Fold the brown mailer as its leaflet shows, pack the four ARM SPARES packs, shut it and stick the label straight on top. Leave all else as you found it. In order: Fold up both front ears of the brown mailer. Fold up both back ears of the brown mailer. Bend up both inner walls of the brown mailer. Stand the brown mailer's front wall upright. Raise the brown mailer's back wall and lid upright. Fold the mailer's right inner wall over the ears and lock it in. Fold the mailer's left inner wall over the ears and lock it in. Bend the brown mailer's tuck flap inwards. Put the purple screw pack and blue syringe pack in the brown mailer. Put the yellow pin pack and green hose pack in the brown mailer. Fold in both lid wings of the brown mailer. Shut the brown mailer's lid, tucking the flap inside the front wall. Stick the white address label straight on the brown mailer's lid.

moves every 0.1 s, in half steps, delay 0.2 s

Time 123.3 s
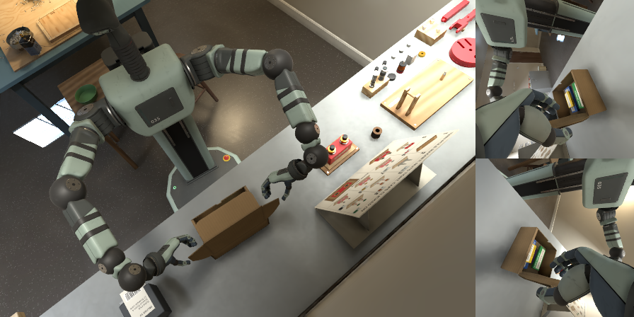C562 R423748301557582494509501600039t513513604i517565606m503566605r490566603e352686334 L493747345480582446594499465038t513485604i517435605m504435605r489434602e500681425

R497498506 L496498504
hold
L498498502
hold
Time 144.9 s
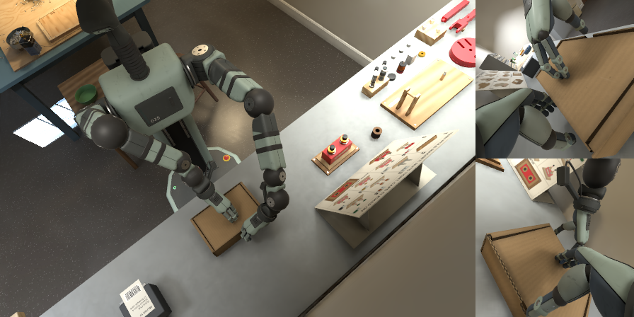C562 R446770345496600504576506435080t512490603i517589604m503595604r490590602e389662364 L472777328500600500587500550053t513494604i517427606m503428605r489428602e484696401

Rm500499501
Rm500496502 Li500499500
Rm501494502
Ri501500500m501492502
Rm501490502
Rm501488503
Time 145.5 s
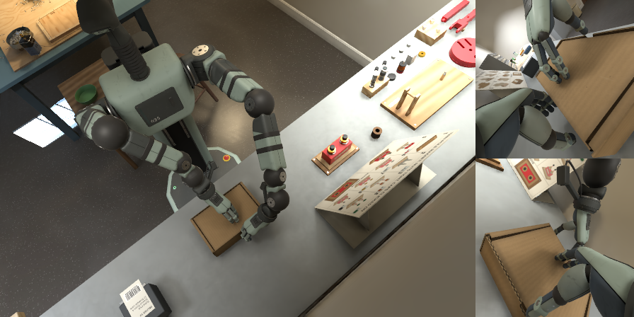C562 R446770345496600504576506435080t513489603i517589604m503601603r490590602e389662364 L472777328500600500587500550053t513494604i518428605m503428605r489428602e485696401

Rm501487503
Rm501486503
Ri499500500m501486503
Rm500487503
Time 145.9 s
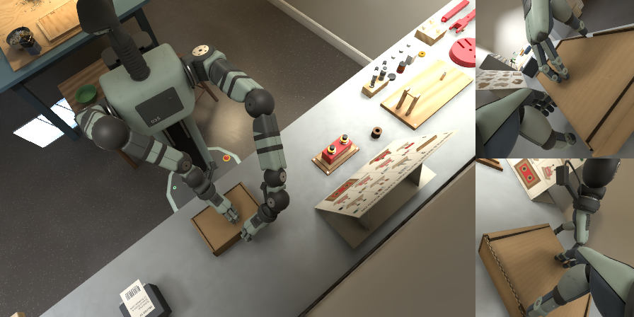C562 R447770344496600503576505435080t513489603i518589604m503597603r490590602e389662364 L472777328500600500587500550053t513494604i518428605m503428605r489428602e485696401

Rm500487502
Rm500487502
hold
hold
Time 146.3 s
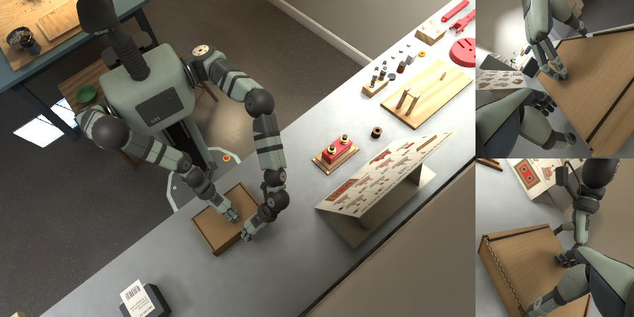C562 R447770344496600503576505435080t513490603i517589604m504591605r490590602e389662364 L472777328500600500587500550053t513494604i518428605m503428605r489428602e485696401

Rm500490502
hold
hold
Rm500491502
hold
Rm500492502
hold
hold
hold
Rm500492502
Rm500493502
hold
hold
Rm500493501
hold
Rm500494501
hold
hold
hold
hold
Rm500495501
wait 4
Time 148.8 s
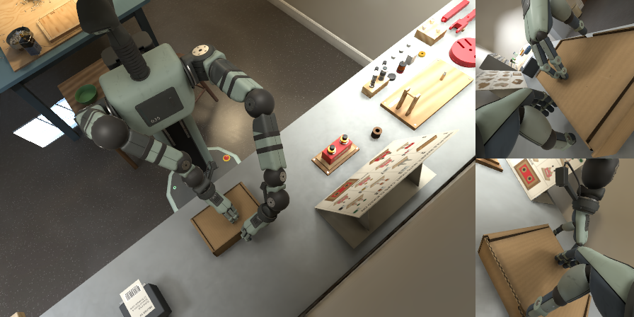C562 R447770345496600503576505435080t513489603i517589604m503589605r490590602e389662364 L472777328500600500587500550053t513494604i518428605m503428605r489428602e485696401

hold
Rm500495501
hold
hold
Rm499496501
hold
hold
hold
hold
Rm500496502
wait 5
Rm500496501
hold
hold
hold
R482460500t500506501i500495501m500496500r500498500 Lt500497500i500503500m500502500r500502500
R468416497504504504500t500510501i500492501m500494500r500494500 L498492500t500494500i500506500m500505500r500505500
R452408483502518496500t500512501i500490501m500493500r500491500 L502456496r500505500
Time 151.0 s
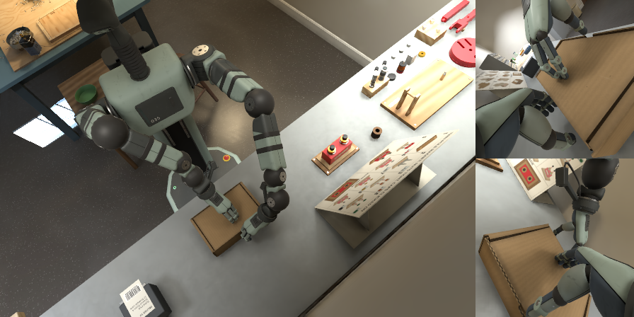C562 R446769345496600503576505435080t513490603i517589604m503589606r490590602e389662364 L472777328500600500587500550053t513494604i518428605m503428605r489428602e485696401

R437438470503538490500t500511500i500490500m500492500r500490500 L504418496t500498500i500501500m501500500r500504500
R425470455504564483500t500511500i500489500m500490500r500490500 L496410521500496500500t500494500i500503500m500501500e515440529
R420492446506584479500t500511500i500489500m500490500r500489500 L485426554500490500500t499499500i500501500e534428557
R414504442506594475500t500511500i500489500m500489500r500489500 L480448584500484500500t500497500i500502500e544428578
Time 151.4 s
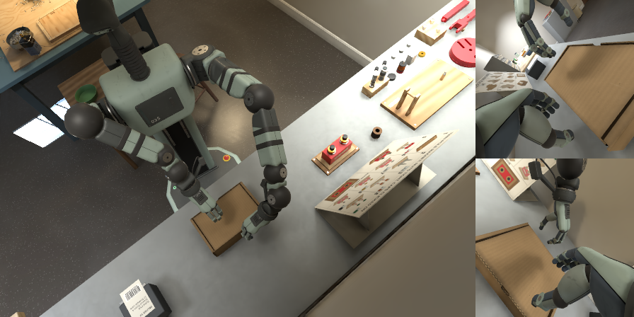C562 R436754340501600506563504422061t513504604i517576605m503579606r490579602e377651367 L473766327500600499586500550044t513489604i518433605m503432605r489433602e485691402

R407504439506596475500t500511500i500489500m500489500r500489500 L477468595500482500500t500491499i500506500m500504500e541442582
R403502437506596475500t500503500i500495500m500489500r500489500 L483484566t500501500i500501500m500502500e525472552
R403504435506596475500t500503500i500495500m500495500r500495500 L491494527502496500500i500499500
R403510431509594473500t500503500m500495500r500495500
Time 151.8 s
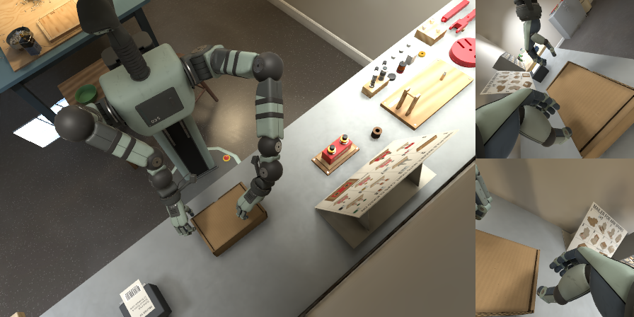C562 R419754327521598503502503400034t513517605i517562605m503565606r490566602e372649364 L469757344500600499580501559034t513482604i518437605m503435605r489434602e493676417

R402516429515592470500t500502499m500499499 Lt500502500
R399522432530580463500t501508499i500494499m500496499
R397526434546570453500t500499500i501500500m500499500
R395532432553564446500t500504500i500498500m500498500 L494498503
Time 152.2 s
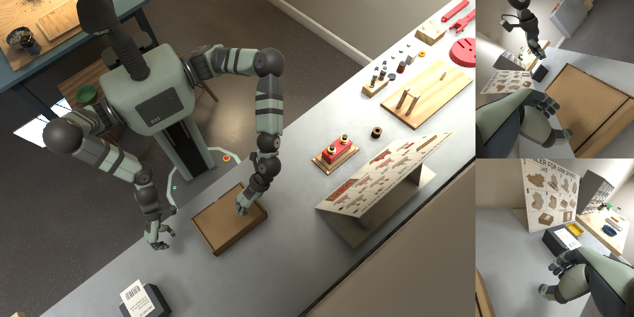C562 R399757313538592492441517421027t513519604i517558605m503560605r490560602e365652358 L469757344500600500580500560039t513487604i518435605m503435605r489434602e494675420

R394536430555562444500t499498500i500503500m500501500
R397538432555562444500i500502500
R401536434553560444500m500501500
R403536435553562444500
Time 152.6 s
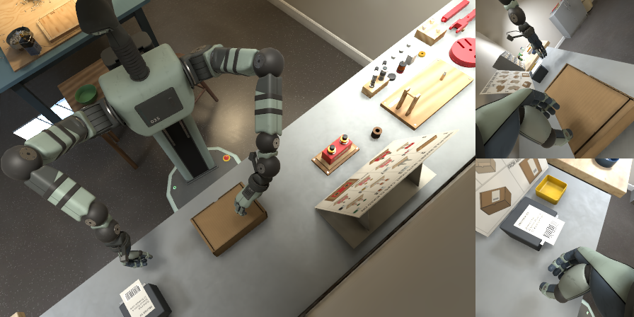C562 R379763299568573498430565469024t513521604i517557605m503559605r490559602e333662346 L468756344500600500580500560039t513487604i518435605m503435605r489434602e494675420

R410534441549558449500
R440520464531536469500
R479504488511514489500
hold
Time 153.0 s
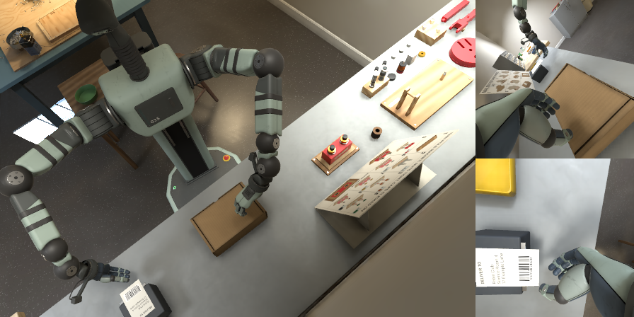C562 R360770285588546486458588522026t512520604i518559605m503559605r490559602e312682343 L468757344500600500580500560039t513487604i518435605m503435605r489434602e494675420

hold
hold
hold
hold
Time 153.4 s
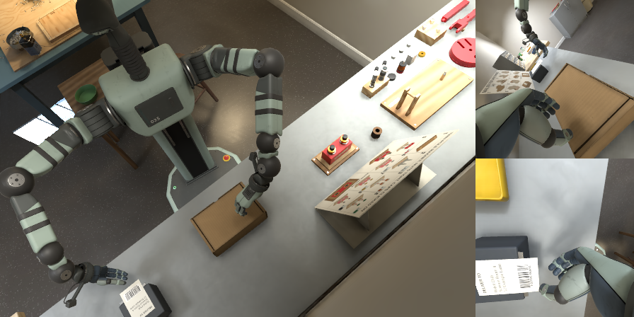C562 R360770284588544485460588525026t512520604i518559605m503559605r490559602e310684343 L469757345500600500580500560039t513487604i518435605m503435605r489434602e494675420

R500498504 L502500502
R503498506
hold
hold
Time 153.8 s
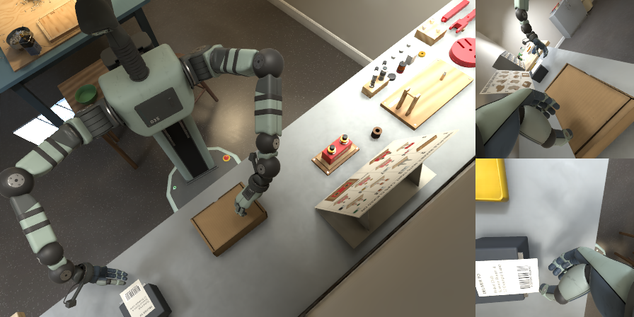C562 R359770284588544485460588525026t512520604i518559605m503559605r490559602e310684343 L468757344500600500580500560039t513487604i518435605m503435605r489434602e494675420

hold
R512506499t500503500i500497500m500497500r500496500
R523514492500498498500t500504500i500495500m500495500r500495500
R528512483i500495500r500495500
R526504479t500503500i500495500m500495500r500495500
